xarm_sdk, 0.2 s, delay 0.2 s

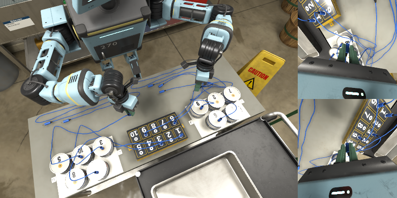R 536 -73 183, 19 13 -97, 71 66 23, 12. L 535 262 182, 21 -11 -97, -78 58 -23, 12. Base. Camera 825 -92 876, -41 15 -90, 37 93 -1
right.set_servo_cartesian([535.5, -73.4, 182.6, 166.8, 2.0, 132.6])
right.set_gripper_position(89)
left.set_servo_cartesian([535.3, 262.0, 181.6, -166.7, 2.0, -126.3])
left.set_gripper_position(89)
base.move(0.0, 0.0, 0.0)

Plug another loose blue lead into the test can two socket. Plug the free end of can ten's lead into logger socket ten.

right.set_servo_cartesian([601.1, -85.9, 173.6, 173.4, 24.3, 147.2])
right.set_gripper_position(0)
left.set_servo_cartesian([582.3, 345.7, 180.9, -173.8, 24.5, -141.0])
left.set_gripper_position(1)
base.move(0.0, -0.1, 0.0)
